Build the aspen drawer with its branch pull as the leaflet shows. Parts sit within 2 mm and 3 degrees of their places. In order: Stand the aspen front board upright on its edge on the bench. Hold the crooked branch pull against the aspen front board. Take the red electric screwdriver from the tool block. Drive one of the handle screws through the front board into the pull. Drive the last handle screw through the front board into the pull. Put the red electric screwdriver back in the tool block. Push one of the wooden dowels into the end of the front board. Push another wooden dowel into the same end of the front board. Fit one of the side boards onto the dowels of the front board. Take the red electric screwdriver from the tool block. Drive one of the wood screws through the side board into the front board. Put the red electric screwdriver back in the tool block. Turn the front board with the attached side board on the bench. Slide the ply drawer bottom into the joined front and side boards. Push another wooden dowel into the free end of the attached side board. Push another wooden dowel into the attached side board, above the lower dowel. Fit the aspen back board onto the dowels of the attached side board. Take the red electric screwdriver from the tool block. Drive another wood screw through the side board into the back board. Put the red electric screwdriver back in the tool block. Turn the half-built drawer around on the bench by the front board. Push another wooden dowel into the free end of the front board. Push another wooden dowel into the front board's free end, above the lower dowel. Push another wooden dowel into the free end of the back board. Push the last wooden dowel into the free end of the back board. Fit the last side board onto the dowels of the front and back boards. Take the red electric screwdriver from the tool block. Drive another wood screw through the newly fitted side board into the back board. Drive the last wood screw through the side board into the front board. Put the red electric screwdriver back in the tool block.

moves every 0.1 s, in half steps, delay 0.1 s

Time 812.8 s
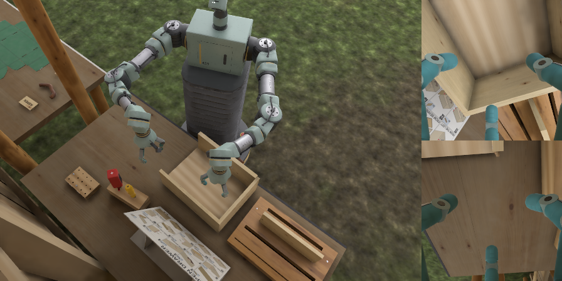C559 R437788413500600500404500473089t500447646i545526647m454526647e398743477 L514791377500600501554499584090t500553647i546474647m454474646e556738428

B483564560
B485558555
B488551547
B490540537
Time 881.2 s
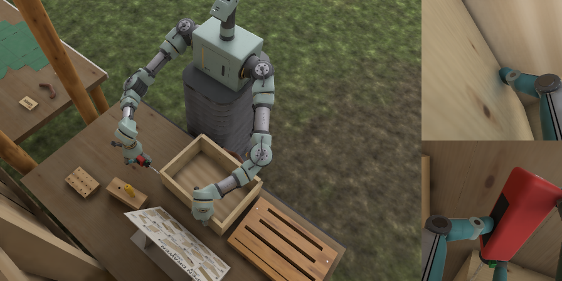C559 R410821420499600498571502571080t500495637i563541647m455545650e410769490 L491829353500600500566500575007t500517646i505493642m496493642e548761394

hold
R528498487
hold
R528496487
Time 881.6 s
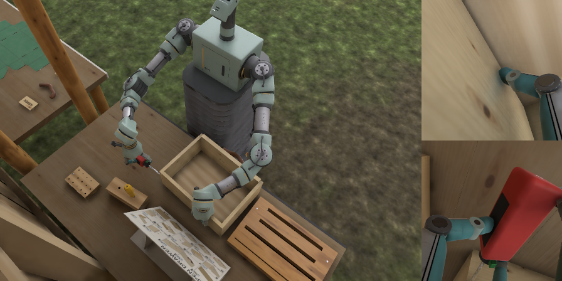C559 R410821420499600498571502571080t500495637i563541647m455545650e411769490 L491829353500600500566500575007t500517646i505493642m496493642e548761394

hold
R530496486
hold
R528498487
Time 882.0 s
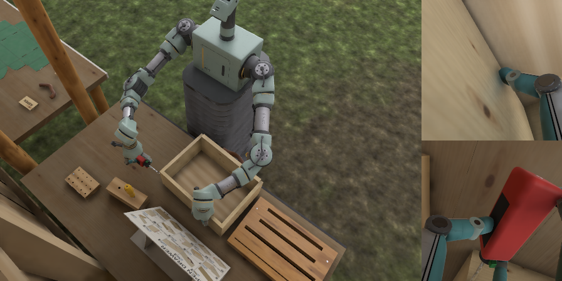C559 R410821420499600498571502571080t500495636i563542647m455545650e411769490 L491829353500600500566500575007t500517646i505493642m496493642e548761394

hold
R528498487
hold
hold
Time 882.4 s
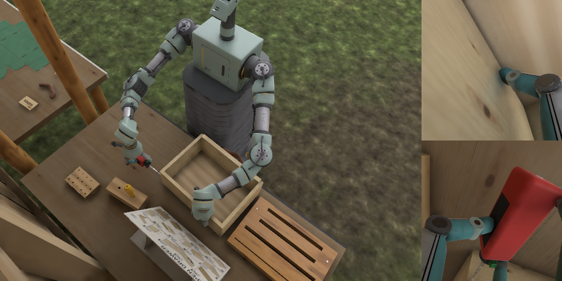C559 R410821419499600498571503571080t500495636i563542647m455545650e411769490 L491829353500600500566500575007t500517646i505493642m496493642e548761394

hold
R530498486
hold
R528498487
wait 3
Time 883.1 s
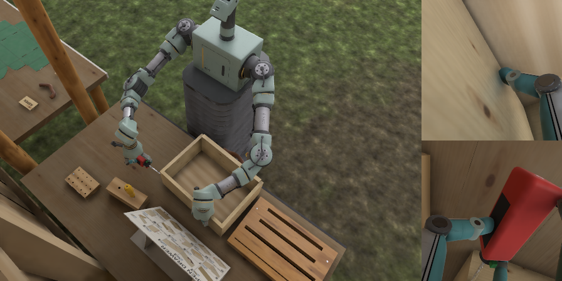C559 R410821419499600497571503571080t500496636i563542647m455545650e411769490 L491829353500600500566500575007t500517646i505493642m496493642e548761394

R530498486
hold
R528498487
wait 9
R530496486
hold
R528496487
R528498487
hold
hold
R530498486
hold
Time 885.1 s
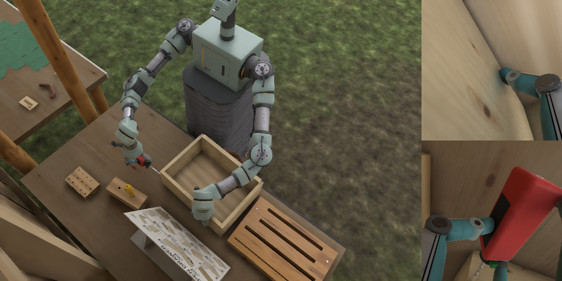C559 R410821419499600497570503571080t500496636i563542647m456546650e411769490 L491829353500600500566500575007t500517646i505493642m496493642e548761394

R528498487
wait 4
R530496486
hold
R528496487
hold
hold
R530498486
hold
R528498487
hold
hold
R530498486
hold
hold
R527496488
R524496491
R517496496
R511496501
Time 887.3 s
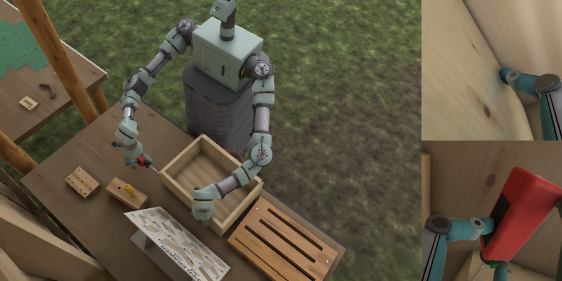C559 R410821419499600497570503571080t500496636i562542647m456546650e411769490 L491829353500600500566500575007t500517646i505493642m496493642e548761394

R501496507
R491496515
R475494523502496499500
R460490530501494504500
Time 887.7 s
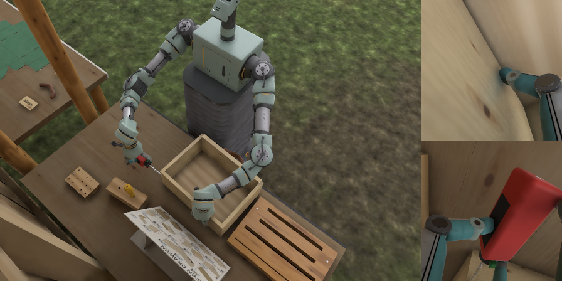C559 R410821420500600498571502571080t500496636i561543647m454545650e410769491 L491829353499600500566500575007t500517646i505493642m496493642e548761394

R440482528500486518500
R425474522500478531500
R417462509498468545500
R411452498497460557500
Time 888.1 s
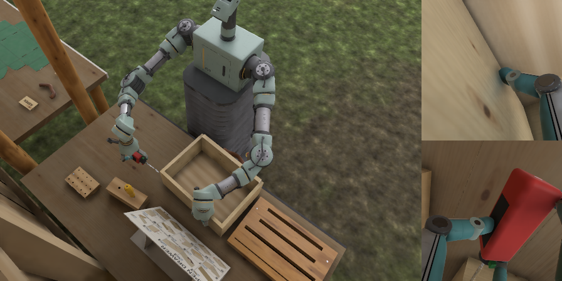C559 R403819424493600498566506574079t500496636i560543648m454545650e406769495 L491829353500600500566500575007t500517646i505493642m496493642e548761394

R409446489497456562500
R406444483496456565500
R405444479495456566500
R407442475493454568500
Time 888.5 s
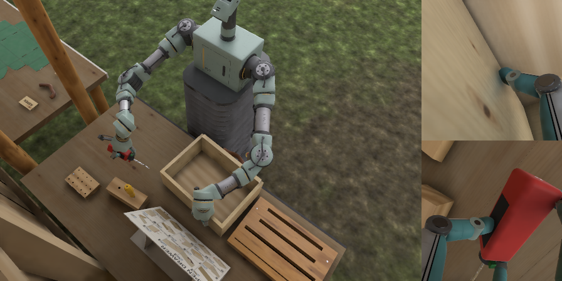C559 R389812423465593492545524586079t500496636i560543648m454545650e403767497 L491829353500600500566500575007t500517646i505493642m496493642e548761394

R406442471492454566500
R405442469492454566500
R404444468492454566500
R404446468490454567500
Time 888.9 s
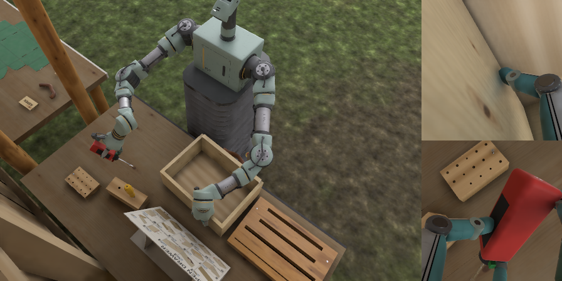C559 R374803418440576477513538592079t500496636i560543648m454545650e400765501 L491829353500600500566500575007t500517646i505493642m496493642e548761394

R404450468490454567500
R405452466490454567500
R408456467493456568500
R408460467494456569500
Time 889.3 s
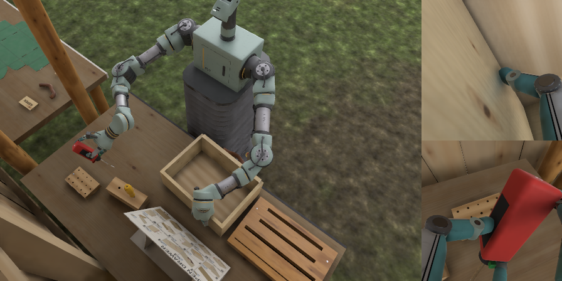C559 R359795413425551458478541589079t500496636i560543648m454545650e395763507 L491829353500600500566500575007t500517646i505493642m496493642e548761394

R414466467497456569500
R418472469497458569500
R430482472499460562500
R443492477499466552500
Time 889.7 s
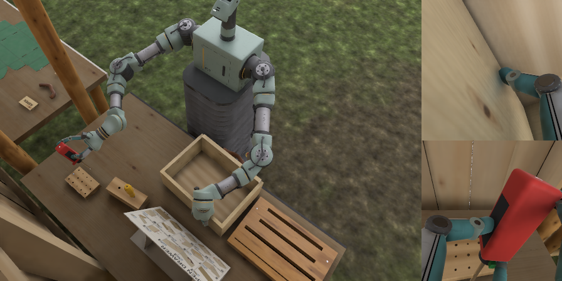C559 R346789407423522440447529579079t500496636i560543648m454545650e393762511 L491829353500600500566500575007t500517646i505493642m496493642e548761394

R462508485501476536500
R478520492502484522500
R489522496502492512500
R496520498
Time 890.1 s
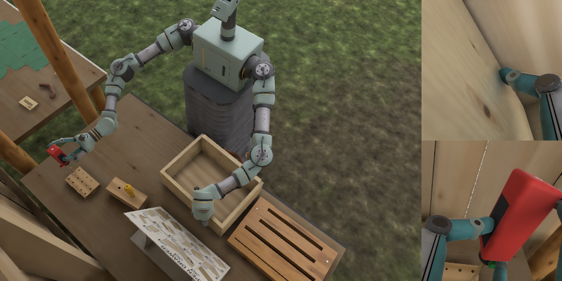C559 R339788404430505429430515570079t500496636i560543648m454545650e393763511 L491829353500600500566500575007t500517646i505493642m496493642e548761394

hold
hold
R500500500
hold
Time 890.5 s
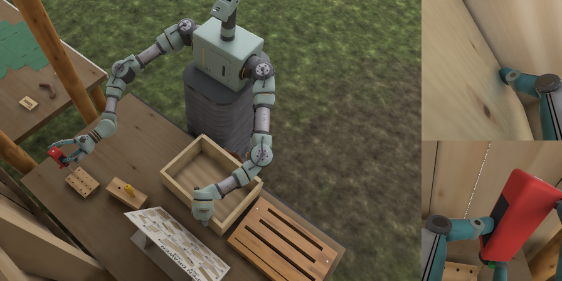C559 R338791404431504428429513569079t500496636i560543648m454545650e394765511 L491829353500600500566500575007t500517646i505493642m496493642e548761394

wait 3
R497500500
R493500501
R489502499
R487504500
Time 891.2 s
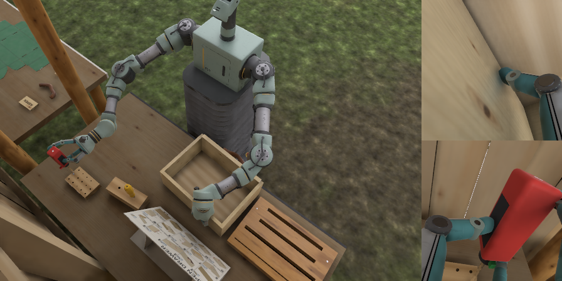C559 R338791404431504428429513569079t500496636i560543648m454545650e394765511 L491829353500600500566500575007t500517646i505493642m496493642e548761394

R489508499
R493510501
R496512501
R498512501
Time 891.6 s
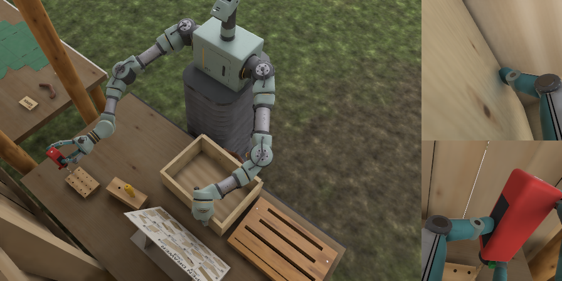C559 R336793404431504428429513569079t500496636i560543648m454545650e395766510 L491829353500600500566500575007t500517646i505493642m496493642e548761394

R500510500
R500508500
R500508500500500500500
hold
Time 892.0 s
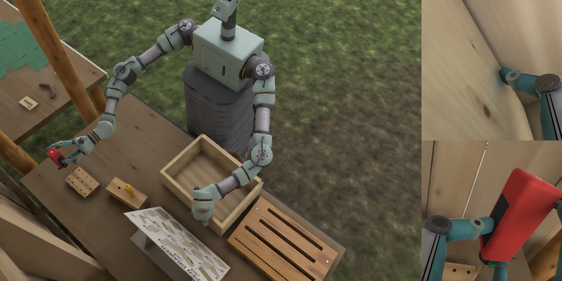C559 R336793404431503428429513569079t500496636i560543648m454545650e395767509 L491829353500600500566500575007t500517646i505493642m496493642e548761394

hold
hold
hold
hold
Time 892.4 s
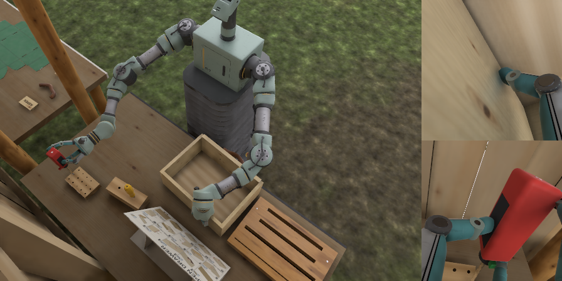C559 R336794404431503428429513569079t500496636i560543648m454545650e396767509 L491829353500600500566500575007t500517646i505493642m496493642e548761394

hold
hold
hold
hold
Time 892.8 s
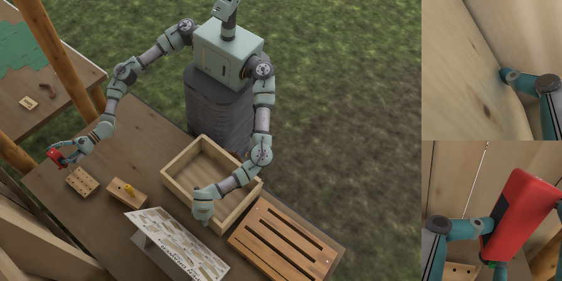C559 R336794404431503428429513569079t500496636i560543648m454545650e396767509 L491829353500600500566500575007t500517646i505493642m496493642e548761394

hold
hold
hold
hold
